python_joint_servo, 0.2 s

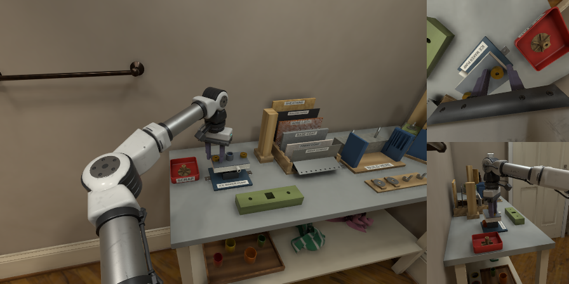R joints -7 98 83 73 84 99 160, 767 -309 904, 0 -1 -100, 73 68 -1, 38. Torso joints 529. Camera 250 -40 1341, 75 -38 -54, -45 -89 0
arm.servo_j([-0.115, 1.718, 1.447, 1.267, 1.460, 1.727, 2.788])
arm.gripper.move(0.038)
torso.move(0.529)

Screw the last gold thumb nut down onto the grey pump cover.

arm.servo_j([-0.114, 1.720, 1.444, 1.265, 1.458, 1.730, 2.795])
